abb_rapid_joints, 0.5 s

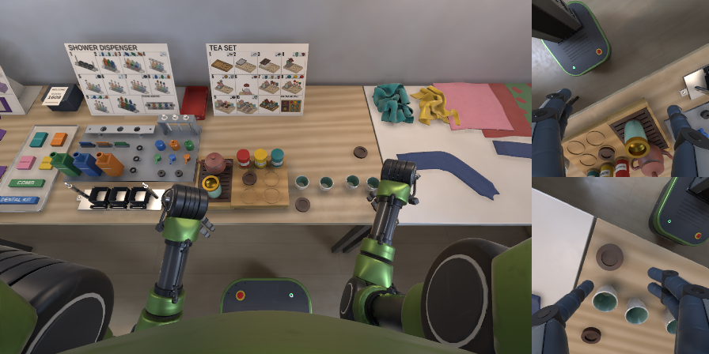R joints 22 -3 107 -25 -73 -139, 445 -417 893, 0 1 -100, -47 88 1, 74, tips 0 -46 146, 12 45 147, -12 45 147. L joints -12 -22 135 -37 -95 -122, 341 231 967, 0 0 -100, 57 82 0, 126, tips 0 75 145, 12 -74 146, -12 -74 146. Torso joints 707. Base. Head 0 62. Camera 96 -1 1694, 47 0 -88, 0 -100 0
T_ROB_R: MoveAbsJ [22.1,-3.2,107.0,-25.2,-72.9,-139.4], vmax, fine, tool0;
T_ROB_R: g_MoveTo 74.3;
T_ROB_R: Set_thumb [0.0,-46.0,145.8];
T_ROB_R: Set_index [11.5,45.5,146.8];
T_ROB_R: Set_middle [-11.5,45.4,146.6];
T_ROB_L: MoveAbsJ [-12.5,-21.7,135.4,-36.9,-94.9,-121.7], vmax, fine, tool0;
T_ROB_L: g_MoveTo 126.1;
T_ROB_L: Set_thumb [0.0,75.3,145.3];
T_ROB_L: Set_index [11.5,-74.2,146.4];
T_ROB_L: Set_middle [-11.5,-74.2,146.4];
Set_torso [707.4];
Set_base [0.0,0.0,0.0];
Set_head [-0.1,62.0];

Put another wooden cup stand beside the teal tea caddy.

T_ROB_R: MoveAbsJ [26.3,-2.9,101.2,-24.3,-66.0,-140.8], vmax, fine, tool0;
T_ROB_R: g_MoveTo 74.6;
T_ROB_R: Set_thumb [0.0,-46.2,145.8];
T_ROB_R: Set_index [11.5,45.8,146.8];
T_ROB_R: Set_middle [-11.5,45.5,147.3];
T_ROB_L: Set_thumb [0.0,76.1,145.1];
T_ROB_L: Set_index [11.5,-74.2,146.5];
T_ROB_L: Set_middle [-11.5,-74.2,146.5];
Set_base [-0.2,-0.1,0.0];
Set_head [-0.1,61.9];
